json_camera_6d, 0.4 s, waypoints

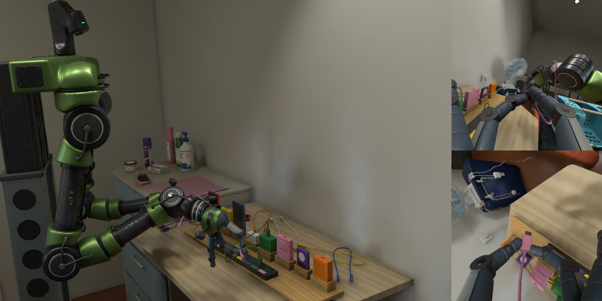R 39 286 1375, 64 77 1, -62 52 59, 54, tips 0 -14 146, 12 104 128, -12 9 141. L -112 174 1574, 63 -5 -78, -78 2 -63, 48, tips 0 11 149, 12 -103 128, -12 -5 144. Base. Camera 748, -5 -97 -23
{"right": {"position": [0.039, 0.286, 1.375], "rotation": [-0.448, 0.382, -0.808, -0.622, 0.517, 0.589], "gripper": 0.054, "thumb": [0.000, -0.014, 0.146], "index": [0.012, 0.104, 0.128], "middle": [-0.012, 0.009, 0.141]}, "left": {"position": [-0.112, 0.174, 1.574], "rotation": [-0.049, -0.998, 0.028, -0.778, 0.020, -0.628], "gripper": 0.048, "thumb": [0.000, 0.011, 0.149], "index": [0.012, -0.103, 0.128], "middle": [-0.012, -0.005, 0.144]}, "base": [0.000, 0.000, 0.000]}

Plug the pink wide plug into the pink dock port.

{"right": {"position": [0.096, 0.310, 1.460], "rotation": [-0.417, 0.603, -0.680, -0.651, 0.324, 0.687], "gripper": 0.039, "thumb": [0.000, 0.012, 0.131], "index": [0.012, 0.104, 0.128], "middle": [-0.012, -0.016, 0.126]}, "left": {"position": [-0.097, 0.296, 1.593], "rotation": [0.064, -0.976, -0.209, -0.684, 0.109, -0.721], "gripper": 0.033, "thumb": [0.000, 0.003, 0.146], "index": [0.012, -0.104, 0.128], "middle": [-0.012, 0.013, 0.134]}, "base": [0.000, 0.000, 0.000]}
